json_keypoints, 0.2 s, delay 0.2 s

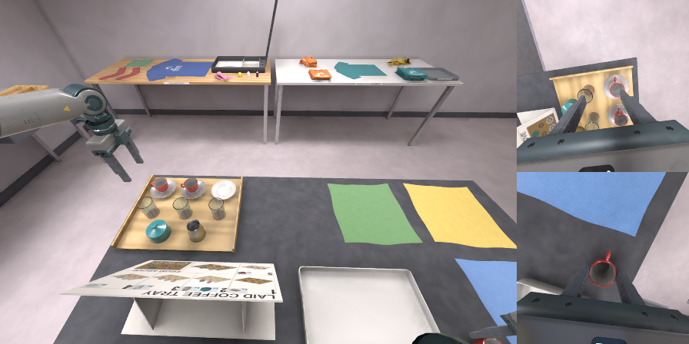R 120 -580 32, 0 0 -100, -99 -13 0, 57. L 650 417 197, 0 0 -100, 100 -8 0, 82. Base. Camera 143 -14 679, 70 -3 -72, -5 -100 -1
{"right": {"points": [120.0, -580.0, 151.8, 158.4, -574.8, 31.9, 82.0, -584.5, 31.7]}, "left": {"points": [650.1, 417.4, 317.1, 701.1, 412.9, 197.1, 599.4, 421.2, 197.0]}, "base": [0.0, 0.0, 0.000]}

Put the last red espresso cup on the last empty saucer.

{"right": {"points": [140.1, -573.3, 215.5, 176.4, -572.3, 95.6, 103.9, -573.3, 95.5]}, "left": {"points": [650.2, 417.4, 317.1, 701.1, 412.9, 197.1, 599.5, 421.2, 197.0]}}
